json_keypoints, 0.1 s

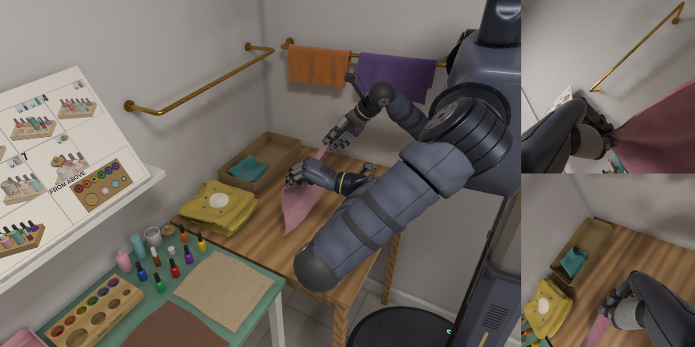R 427 -141 260, 54 62 -58, 29 -78 -56, 0, tips 12 48 123, 21 44 124, 4 54 128, -12 47 122, -28 49 109. L 449 73 249, 80 4 -60, -60 2 -80, 0, tips 14 -40 124, 21 -50 126, 3 -49 126, -13 -47 122, -27 -49 110. Base. Camera 95 819 858, 43 -70 -58, -88 -47 -8
{"right": {"points": [363.1, -215.0, 328.9, 424.4, -133.2, 265.3, 430.2, -148.7, 254.1], "thumb": [12.1, 47.5, 122.5], "index": [21.0, 44.4, 123.5], "middle": [3.7, 53.7, 128.4], "ring": [-12.4, 47.2, 122.0], "little": [-27.7, 48.7, 109.2]}, "left": {"points": [352.3, 67.8, 320.5, 442.6, 73.2, 241.0, 454.5, 72.9, 257.1], "thumb": [14.3, -39.7, 124.4], "index": [21.4, -50.1, 125.6], "middle": [2.9, -48.5, 125.5], "ring": [-12.8, -47.0, 121.8], "little": [-27.2, -48.9, 109.5]}, "base": [0.0, 0.0, 0.000]}

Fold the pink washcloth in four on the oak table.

{"right": {"points": [363.7, -215.0, 325.3, 424.5, -133.2, 261.1, 430.2, -148.8, 249.9], "thumb": [21.0, 83.7, 98.8], "index": [18.0, 25.0, 112.2], "middle": [5.6, 34.7, 118.5], "ring": [-12.3, 47.7, 121.9]}, "left": {"points": [351.4, 67.8, 316.4, 441.7, 73.1, 236.9, 453.6, 72.8, 253.0], "thumb": [21.3, -81.7, 99.6], "index": [18.1, -24.2, 111.9], "middle": [5.7, -35.1, 117.6], "ring": [-12.8, -47.8, 121.8], "little": [-27.1, -49.4, 109.5]}}
